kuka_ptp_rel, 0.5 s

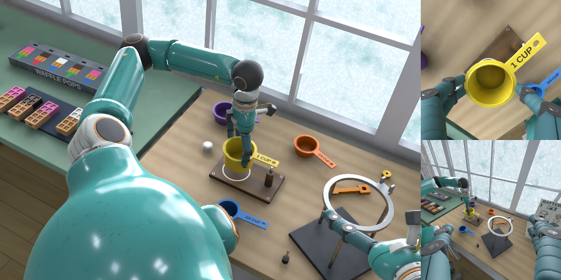R joints 46 69 46 135 -64 89 -75, 293 -226 409, 57 73 -37, 81 -57 11, 126, tips 0 -75 146, 12 74 147, -12 74 147. L joints 78 70 -50 121 -87 98 -44, 399 214 109, 2 0 -100, -39 -92 0, 83, tips 0 50 146, 12 -50 146, -12 -49 146. Torso joints 468. Base. Camera -184 -405 988, 43 55 -71, 82 -58 5

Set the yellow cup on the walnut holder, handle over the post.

R: PTP_REL {A1 0.05, A2 0.07, A3 -0.09, A4 0.04, A5 -0.02, A6 -0.08, A7 0.06}
L: PTP_REL {A1 -2.49, A2 0.04, A3 -1.03, A4 -0.11, A5 -2.68, A6 -1.96, A7 -1.17}
L: GRIP(68.1)
